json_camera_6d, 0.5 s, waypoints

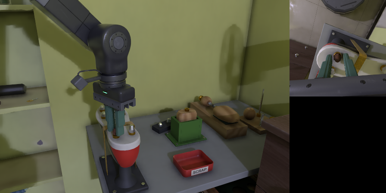R -77 84 586, 1 94 35, -72 -24 65, 25. Camera 479, -1 -94 -35
{"arm": {"position": [-0.077, 0.084, 0.586], "rotation": [-0.693, 0.259, -0.673, -0.721, -0.237, 0.651], "gripper": 0.025}}

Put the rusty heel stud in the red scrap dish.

{"arm": {"position": [-0.077, 0.084, 0.586], "rotation": [-0.954, -0.099, 0.284, 0.301, -0.339, 0.892], "gripper": 0.025}}
